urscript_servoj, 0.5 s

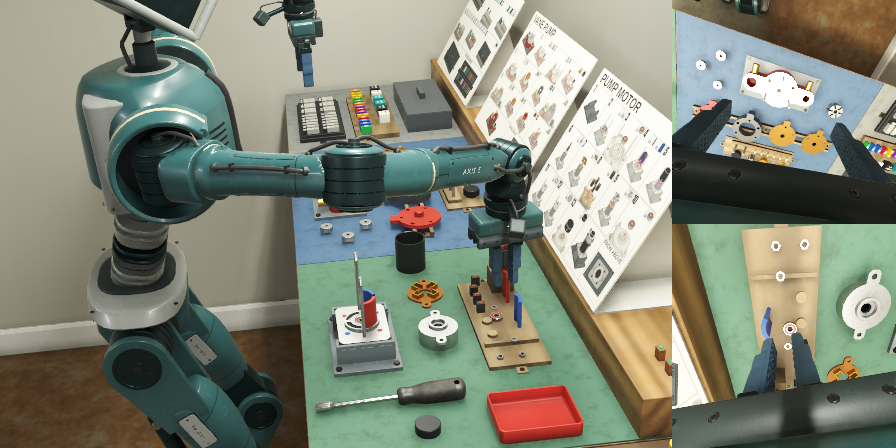R joints 97 37 -110 71 101 -76 -64, 566 -263 101, 0 1 -100, -99 -10 0, 18. L joints 0 116 18 120 -59 91 -146, 327 349 302, 0 0 -100, 0 100 0, 110. Torso joints 428. Base. Camera 153 -1460 845, 10 89 -45, 98 -15 -8
servoj([1.6857, 0.6485, -1.9249, 1.2389, 1.7602, -1.3334, -1.1203]) # right
rq_move(212) # right
servoj([-0.0027, 2.0311, 0.3094, 2.0930, -1.0252, 1.5834, -2.5422]) # left
rq_move(0) # left
set_torso([0.428])
set_base([0.000, 0.000, 0.0000])

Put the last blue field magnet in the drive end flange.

servoj([1.6322, 0.5714, -1.9191, 1.0732, 1.7731, -1.3192, -1.1497]) # right
servoj([-0.0019, 2.0331, 0.3117, 2.0892, -1.0209, 1.5868, -2.5444]) # left
set_torso([0.426])
set_base([0.000, 0.000, -0.0001])
